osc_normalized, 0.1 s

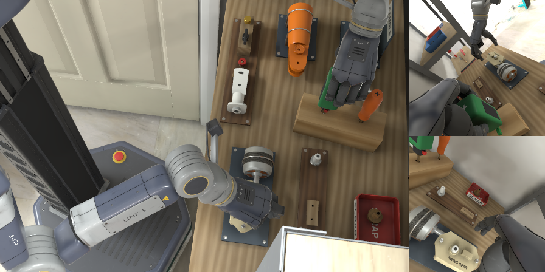R 432 28 921, -1 1 -100, 95 31 -1, 81, tips 15 -1 124, 24 95 125, 6 95 125, -10 41 66, -21 40 59. L 484 312 1007, 0 0 -100, -19 98 0, 36, tips 15 -21 124, 20 -72 126, 4 -72 125, -13 -66 122, -28 -67 110. Base. Camera 484 -277 1935, -18 36 -91, 89 46 1

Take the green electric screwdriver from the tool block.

[-0.004, 0.047, 0.050, 0.099, 0.031, -0.003, -0.69, 0.000, 0.000, 0.000, 0.000, 0.000, 0.000, 0.000, 0.000, 0.000, 0.000, 0.000, 0.000, 0.000, 0.000, 0.000, -0.003, -0.001, 0.077, 0.000, 0.000, 0.000, 0.55, 0.000, 0.000, 0.000, 0.000, 0.000, 0.000, 0.000, 0.000, 0.000, 0.000, 0.000, 0.000, 0.000, 0.000, 0.000, 0.000, 0.000, 0.000]
